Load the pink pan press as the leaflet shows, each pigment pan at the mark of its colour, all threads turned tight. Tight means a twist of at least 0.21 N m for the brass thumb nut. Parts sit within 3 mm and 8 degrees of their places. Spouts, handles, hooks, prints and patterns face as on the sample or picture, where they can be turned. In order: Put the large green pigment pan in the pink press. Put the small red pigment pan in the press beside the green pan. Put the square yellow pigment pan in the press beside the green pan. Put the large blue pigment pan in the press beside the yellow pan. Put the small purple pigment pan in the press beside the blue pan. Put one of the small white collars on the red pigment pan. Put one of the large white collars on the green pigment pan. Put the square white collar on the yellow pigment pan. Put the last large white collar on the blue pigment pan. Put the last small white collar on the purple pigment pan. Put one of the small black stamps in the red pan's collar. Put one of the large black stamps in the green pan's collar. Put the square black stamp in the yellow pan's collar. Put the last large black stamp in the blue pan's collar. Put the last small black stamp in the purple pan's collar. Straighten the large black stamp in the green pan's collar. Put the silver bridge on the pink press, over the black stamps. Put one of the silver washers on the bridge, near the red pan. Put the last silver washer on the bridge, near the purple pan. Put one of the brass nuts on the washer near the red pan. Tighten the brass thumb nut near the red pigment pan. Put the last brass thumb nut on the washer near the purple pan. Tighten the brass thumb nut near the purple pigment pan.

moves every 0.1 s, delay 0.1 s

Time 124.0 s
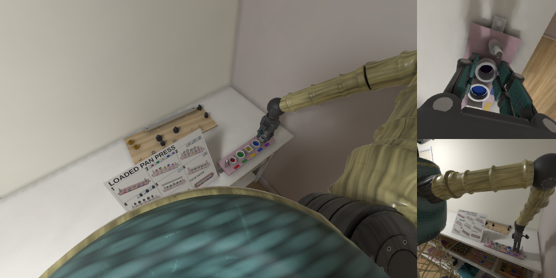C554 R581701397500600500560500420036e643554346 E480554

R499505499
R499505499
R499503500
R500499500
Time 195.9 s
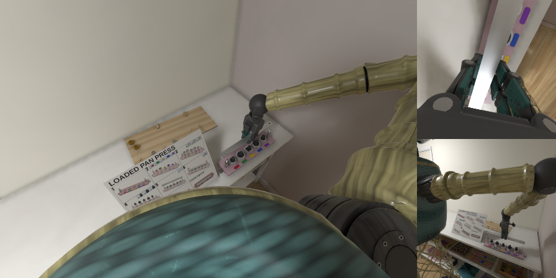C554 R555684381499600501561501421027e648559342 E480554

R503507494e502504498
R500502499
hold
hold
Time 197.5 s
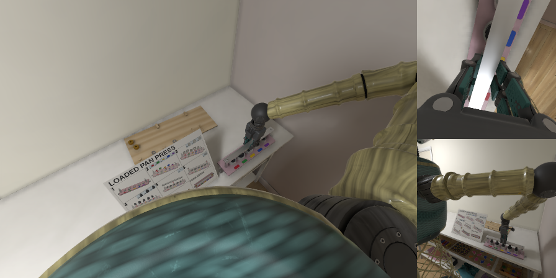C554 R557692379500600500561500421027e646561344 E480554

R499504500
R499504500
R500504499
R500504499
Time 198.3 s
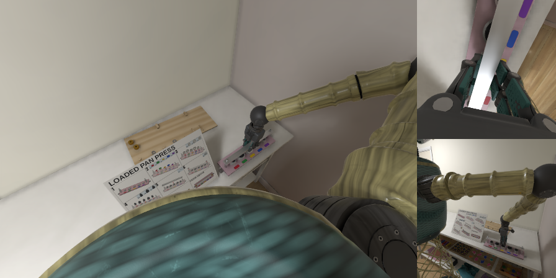C554 R557695379500600500561500421027e644561346 E480554

R500499500
hold
R499499499
hold
R499500499500500500510
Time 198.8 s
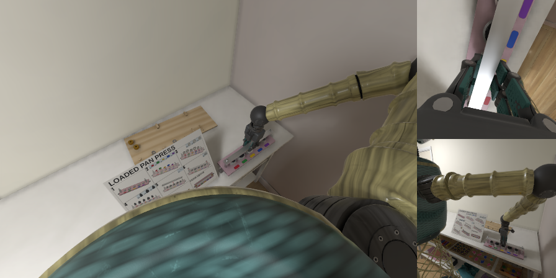C554 R557695379500600500561500421027e644561346 E480554

hold
hold
hold
R500496500
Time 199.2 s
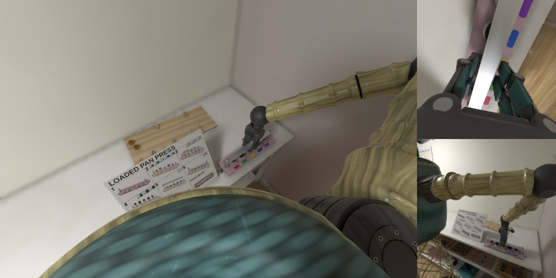C554 R557696379500600500561500421038e644561346 E480554

R500487500
R497478500500499500500
R489473502500498500500
R478475505500496499500e490489509
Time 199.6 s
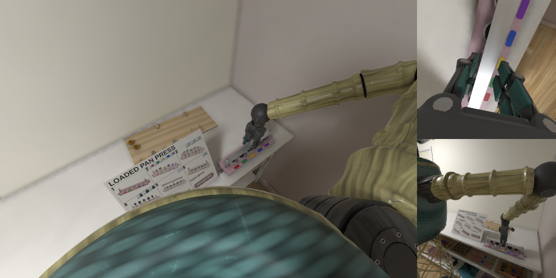C554 R556689379499600500562501421038e646558344 E480554

R464482508500495499500
R454491511499494500500
R449498512499493500500
R448503512500493500495e450494537
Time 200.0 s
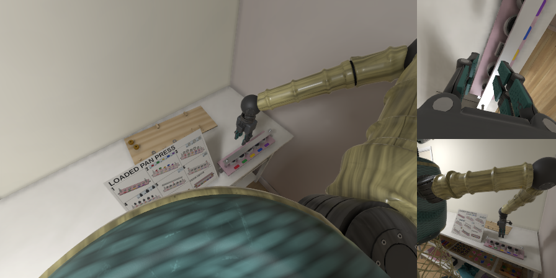C554 R540683383500600500568500427038e629552358 E480554

R449506511500494500500e449500534
R449507512500494501500e450502530
R449508512501493501500e452504526
R448509512501493500500e449506525
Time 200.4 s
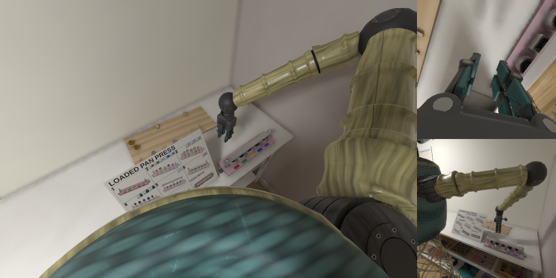C554 R517685388500600500575500434033e606553372 E480554

R449510510500494500500e450508522
R449511508500494501500e451510519
R449510504500493501500e452509516
R449508502501493501500e453508513
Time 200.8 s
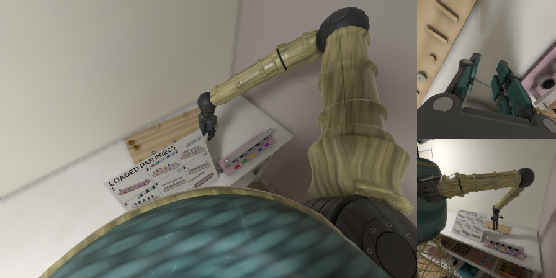C554 R494690392501600499581499442033e584557380 E480554

R448506500501494501500e453511511
R447505499501494500500e453510509
R447506499500493500500e452511507
R449509499500493500500e454514505
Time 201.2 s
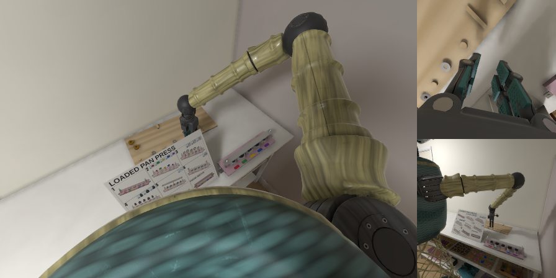C554 R471693392501600500587499450033e562561384 E480554

R450511499501494501500e456514503
R458514498501495501500e460515501
R472516498500496501500e473516501
R486513500500497500500e485512500
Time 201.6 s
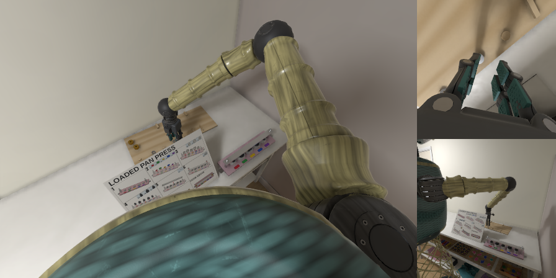C554 R451698391500600500591500458033e546567385 E480554

R496507501
hold
hold
hold
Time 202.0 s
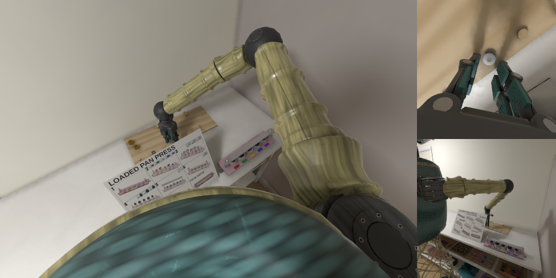C554 R449701391500600500591500460033e544569385 E480554

R501506499
R501511500
R500512500
R499509500
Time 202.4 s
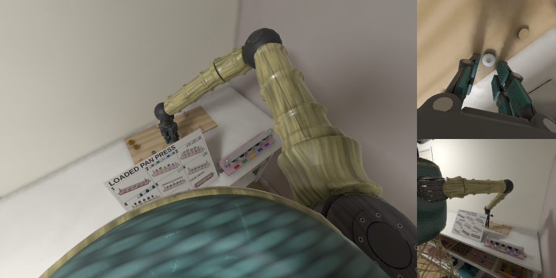C554 R449704391500600500591500460033e543571385 E480554

hold
R500501500
R500500500500500501484
hold
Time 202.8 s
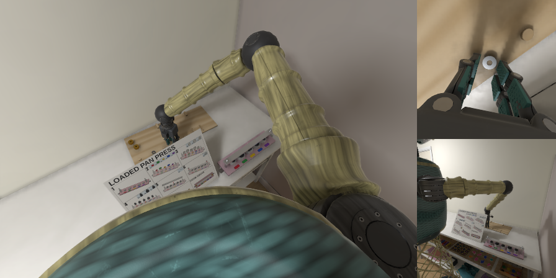C554 R449706392500600500591500460033e542572385 E480554

hold
hold
hold
hold
R507491500500502500490e509495501
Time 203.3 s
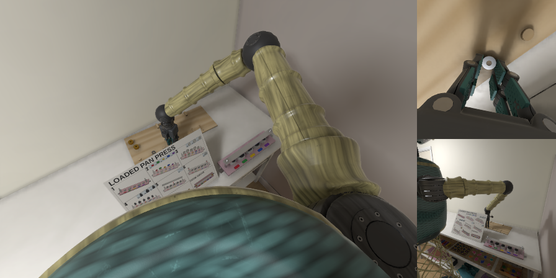C554 R449706391500600500591500460023e543572385 E480554

R515483501500503500500e518488500
R529480503500505500500e531482500
R544483503500506499500e541483499
R550483506500507500500e548480497
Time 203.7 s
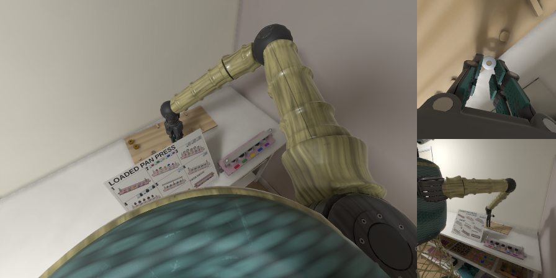C554 R462699393500600501588500453023e556565385 E480554

R553488504500508500500e549485495
R553490501499508499500e549488493
R552489500499508499500e548487491
R552490495500507499500e547489489
